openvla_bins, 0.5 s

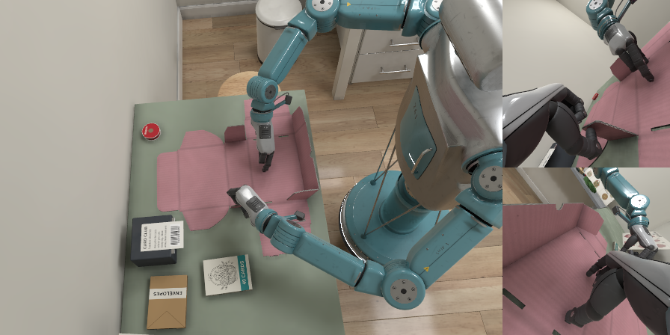R 37 -35 1277, -11 46 88, 11 88 -45, 52, tips 15 0 124, 14 91 125, 6 44 73. L -43 91 1162, -44 11 89, 53 84 16, 4, tips 16 -20 106, 20 -33 76, 6 -44 74. Base. Camera 1143, -4 -45 -89

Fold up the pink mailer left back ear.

128 128 128 128 128 128 130 128 128 128 128 128 128 128 128 128 123 100 159 98 147 120 9 128 128 128 128 128 128 128 128 128 128 128 128
